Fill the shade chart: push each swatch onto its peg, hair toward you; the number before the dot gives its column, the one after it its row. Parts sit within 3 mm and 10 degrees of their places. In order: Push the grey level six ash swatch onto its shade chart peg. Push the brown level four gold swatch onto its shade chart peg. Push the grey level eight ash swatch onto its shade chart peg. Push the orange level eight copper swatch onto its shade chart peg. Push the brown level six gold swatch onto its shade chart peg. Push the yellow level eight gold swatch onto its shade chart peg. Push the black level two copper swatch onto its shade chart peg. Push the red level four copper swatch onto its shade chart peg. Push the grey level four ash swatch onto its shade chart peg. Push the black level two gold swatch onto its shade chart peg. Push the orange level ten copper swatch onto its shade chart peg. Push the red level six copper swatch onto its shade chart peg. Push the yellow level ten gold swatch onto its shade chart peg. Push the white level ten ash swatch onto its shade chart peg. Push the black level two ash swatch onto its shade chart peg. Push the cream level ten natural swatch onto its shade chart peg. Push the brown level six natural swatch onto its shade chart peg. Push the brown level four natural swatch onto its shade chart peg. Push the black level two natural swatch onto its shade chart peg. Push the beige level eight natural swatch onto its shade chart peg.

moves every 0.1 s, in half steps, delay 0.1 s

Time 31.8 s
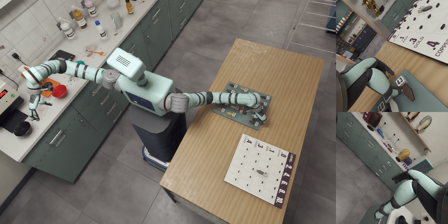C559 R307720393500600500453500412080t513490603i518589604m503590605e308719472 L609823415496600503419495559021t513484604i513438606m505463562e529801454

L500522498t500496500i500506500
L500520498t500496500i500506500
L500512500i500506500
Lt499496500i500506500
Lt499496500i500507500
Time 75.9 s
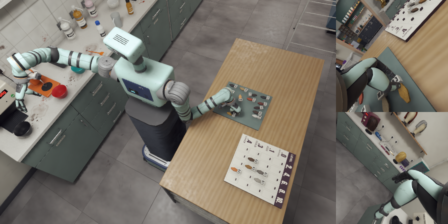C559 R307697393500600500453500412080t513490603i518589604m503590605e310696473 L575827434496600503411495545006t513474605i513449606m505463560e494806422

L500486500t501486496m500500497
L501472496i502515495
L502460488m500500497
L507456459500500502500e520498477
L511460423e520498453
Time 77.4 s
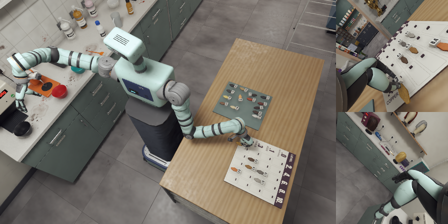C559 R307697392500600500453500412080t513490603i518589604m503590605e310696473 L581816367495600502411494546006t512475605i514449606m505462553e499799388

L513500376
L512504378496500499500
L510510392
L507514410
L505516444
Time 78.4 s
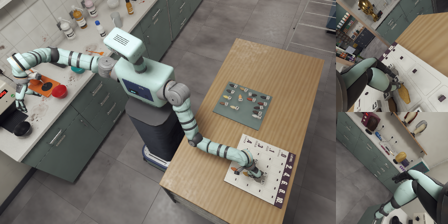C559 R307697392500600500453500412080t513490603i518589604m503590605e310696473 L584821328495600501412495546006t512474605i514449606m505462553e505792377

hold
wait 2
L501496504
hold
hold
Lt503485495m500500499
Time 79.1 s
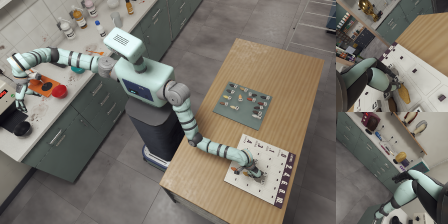C559 R307697392500600500453500412080t513490603i518589604m503590605e310696473 L584821328495600500412495546006t512474605i514449606m505462553e505792377

hold
L500500502500498502500
L500506502500494500500
L502512502500494500500
L501514504
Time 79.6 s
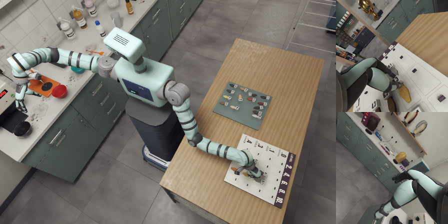C559 R307697392500600500453500412080t513490603i518589604m503590605e310696473 L584822328495600500410495544006t514474605i514449606m505462552e505792377

L501514504
L500514502
L500510502
hold
hold
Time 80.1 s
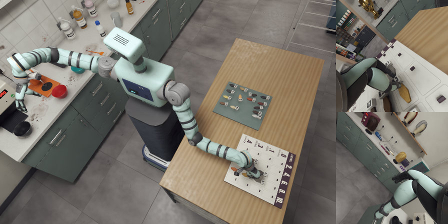C559 R307697392500600500453500412080t513490603i518589604m503590605e310696473 L584826329494600500410495544006t514474605i514449606m505462552e505793378

hold
L500500500t500489497i501512496
L500498500t500496499i500504499
L500496502t500501500i500499500
L502494502t501501500i501499500
L502488502t501502500i501498500
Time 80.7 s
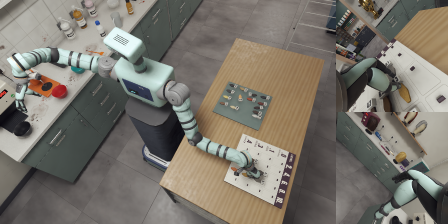C559 R307697392500600500453500412080t513490603i518589604m503590605e310696473 L584826329494600500410495544009t514476605i513447607m505462552e505793378

L500480502t500502500i500498500
L501468508t500505499i499494499m500500501
L507460521500498500500t499509500i499490499m500500502
L519464556500494500500t499509500i499490499m500500505
L529470592500492500500t499505500m500500505
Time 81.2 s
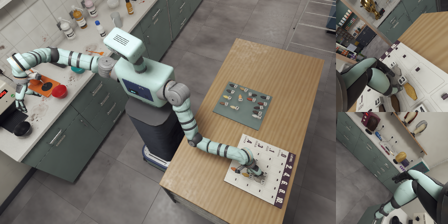C559 R307697392500600500453500412080t513490603i518589604m503590605e310696473 L586818334494600500409495542021t513484605i513438606m505462555e505792377

L536482613500492500500m500500505
L538494622502492500500m500500504
L540498624502490500500m500501504
L540498624502490500500e528512553
L538498624502490500500
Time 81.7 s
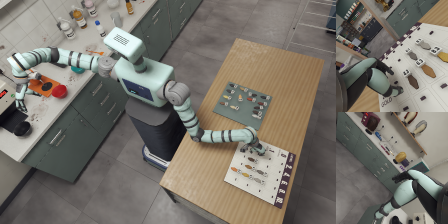C559 R307697392500600500453500412080t513490603i518589604m503590605e310696473 L597816367494600500406495534024t513486605i512435605m505463562e511796388

L538496622502490498500
L538496622502490498500
L540498624500490500500
L540498622500490500500
L538498622502490500500
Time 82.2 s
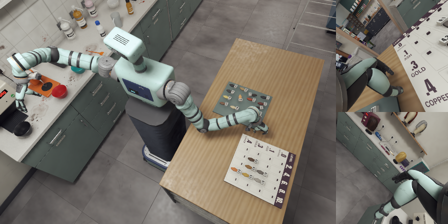C559 R307697392500600500453500412080t513490603i518589604m503590605e310696473 L608816400495600500403495525024t513486605i512435605m505464562e521796404

L538496622502490500500
L538496622502490500500
L538500622502490498500e530482596
L537504618502492498500e521478615
L531512607500492498500e516474600
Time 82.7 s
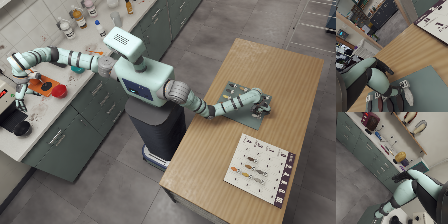C559 R307697393500600500453500412080t513490603i518589604m503590605e310696473 L619817433494600501402494517024t513486605i512435605m505464562e531791428

L524520587500492500500e510472583
L515520553e505480554
L506518523
L501510504
hold
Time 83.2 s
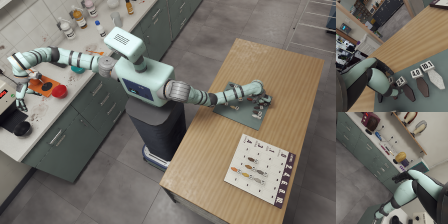C559 R307697393500600500453500412080t513490603i518589604m503590605e310696473 L624822447494600500401494514024t513486605i512435605m505464562e533787440

L498498498
hold
hold
hold
L498498498
L499498496
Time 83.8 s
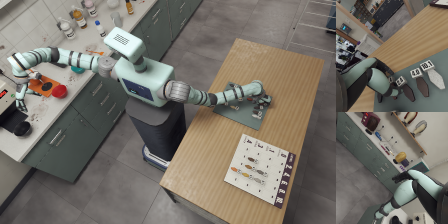C559 R307697393500600500453500412080t513490603i518589604m503590605e310696473 L623822447494600500401494514024t513486605i512435605m505464562e532787440

hold
hold
hold
L500506498500498498500t500495500i500505500
L500518498
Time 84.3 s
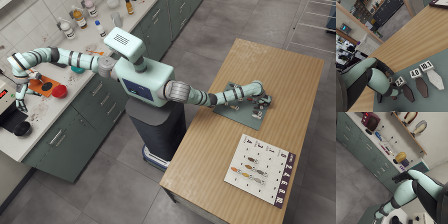C559 R307697393500600500453500412080t513490603i518589604m503590605e310696473 L623823446495600501401495513023t513485605i512436605m505464562e532787440

L498520498t500495500i500505500
L498518498t500496500i500505500
L500510500t500496500i500505500
L500502500t500496500i500505500
Lt500495500i500506500
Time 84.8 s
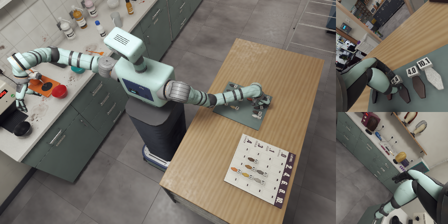C559 R307697393500600500453500412080t513490603i518589604m503590605e310696473 L623827446495600501401495513013t513479605i513443605m505464562e531788440

Lt500495500i501506500
Lt500495500i501506500
Lt500495500i500501500
Lt500497499i500504499
Lt500492497i501509497m500500499
Lt501488496i502513496m500500497
L500494500t501488496i502513495
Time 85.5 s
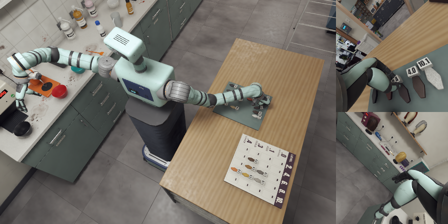C559 R307697393500600500453500412080t513490603i518589604m503590605e310696473 L623827446495600501401495513006t513474604i513448606m505463561e531788439

L498484500t501487496i502513495m500500497
L498472498m500500497
L497464491i502512496
L487458469500504500500
L473458443500508500500m500500497
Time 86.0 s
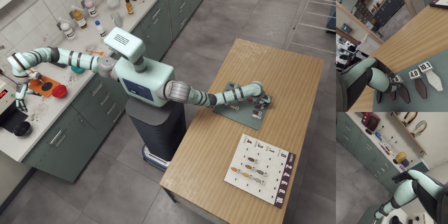C559 R307697393500600500453500412080t513490603i518589604m503590605e310696473 L622820443495600501401495514006t513475604i513449605m505463557e531789439

L461470418500512502500e475528457
L452484399498514502500e469532444
L449492392498514502500m500499498e465532443
L448498390500516502500e463530445
L448500390500516502500
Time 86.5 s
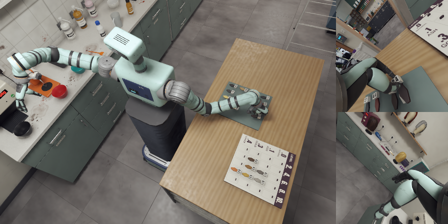C559 R307697393500600500453500412080t513490603i518589604m503590605e310696473 L609816417495600501404495526006t513474604i513449605m505462553e522797425

L450498390498514502500
L449498392498514502500
L449500392498516502500
L449502392498516502500
L451504396498514502500e464508447
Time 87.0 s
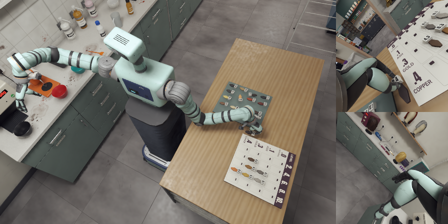C559 R307697393500600500453500412080t513490603i518589604m503590605e310696473 L595817388495600501408495539006t513474604i513449605m505462553e512801412

L456510410498512502500
L466514427498510500500
L479516456498508500500
L491514480
L499508496
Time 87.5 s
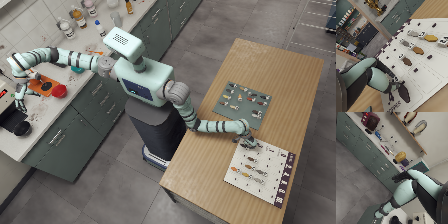C559 R307697392500600500453500412080t513490603i518589604m503590605e310696473 L587821371494600500412495547006t513474604i513449605m505462553e506803405

hold
hold
hold
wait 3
L502496502
hold
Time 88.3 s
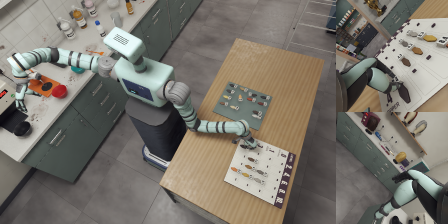C559 R307697392500600500453500412080t513490603i518589604m503590605e310696473 L587821371494600500412495547006t513474604i513449605m505462553e506803406

hold
L500498502
hold
L500502502
L500508502
L502514500
L502516500
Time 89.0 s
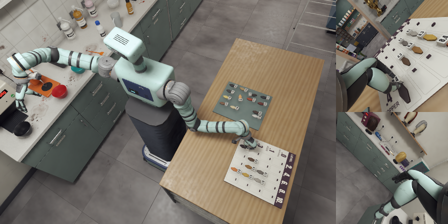C559 R307697392500600500453500412080t513490603i518589604m503590605e310696473 L587822371494600500412495547006t513474604i513449605m505462553e505803406

L500516502
L500514502
L500508500
L500502500
hold
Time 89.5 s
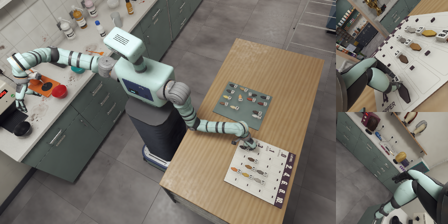C559 R307697393500600500453500412080t513490603i518589604m503590605e310696473 L587826371494600500412495547006t513474604i513449605m505462553e505803408

hold
L500500500t501491497i502510497
L500498500t500497499i500503499
L500496500t500501500i500499500
L500494500t500501500i500499500
L502488500t500502500i500498500
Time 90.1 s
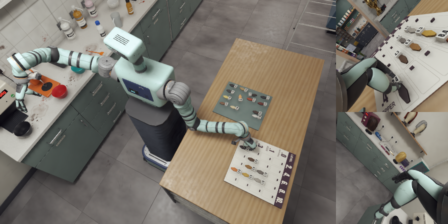C559 R307697392500600500453500412080t513490603i518589604m503590605e310696473 L587826371494600500412495547009t513476604i513447606m505462553e505803407

L502482502t500502500i500498500
L503470507t500506500i500494500m500500501
L508462515500498500500t500510500i500490500m500499503
L525464547t500508500i500491500m500502506
L541470580502498500500m500501506
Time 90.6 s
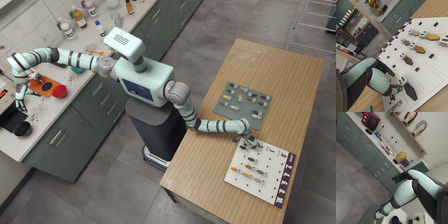C559 R307697392500600500453500412080t513490603i518589604m503590605e310696473 L589818376495600500411495546022t512484604i513438606m505462556e508802407

L552482600502496500500m500501505
L559492609m500500503
L560496614500496498500m500500502e543484556
L558496613500494498500
L556498611502494500500m500500501
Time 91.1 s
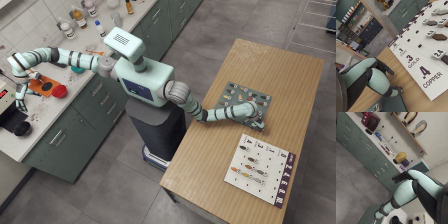C559 R307697393500600500453500412080t513490603i518589604m503590605e310696473 L605816405495600500410495543024t512486604i513435606m505463562e520798422

L558496611502496498500
L558496611502496498500e543462558
L558498611502494498500e544458554
L556502611e546450554
L555506609502496498500e546444552
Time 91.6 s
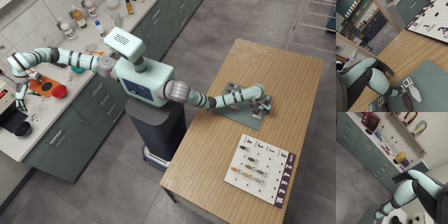C559 R307697393500600500453500412080t513490603i518589604m503590605e310696473 L622817436494600501408494539024t512486604i513435606m505464562e534787438

L549512595502496498500e543442544
L538518575502496498500
L523520544
L509516520
L501508504
